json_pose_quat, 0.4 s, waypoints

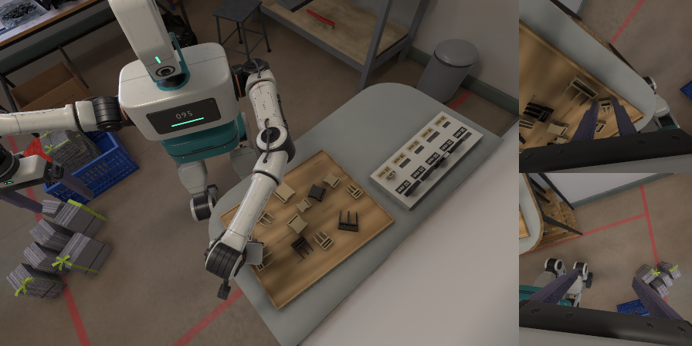R 330 -350 232, 0 0 -100, 0 -100 0, 128. L 506 84 31, -37 13 -92, -33 -94 0, 35. Base. Camera 746 157 833, -50 2 -87, 23 97 -11
{"right": {"position": [0.330, -0.350, 0.232], "rotation": [0.000, -1.000, 0.000, 0.000], "gripper": 0.128}, "left": {"position": [0.506, 0.084, 0.031], "rotation": [0.032, -0.966, 0.164, 0.198], "gripper": 0.035}, "base": [0.000, 0.000, 0.000]}

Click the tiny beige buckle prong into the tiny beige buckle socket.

{"left": {"position": [0.505, 0.084, 0.031], "rotation": [0.032, -0.967, 0.163, 0.194], "gripper": 0.000}}
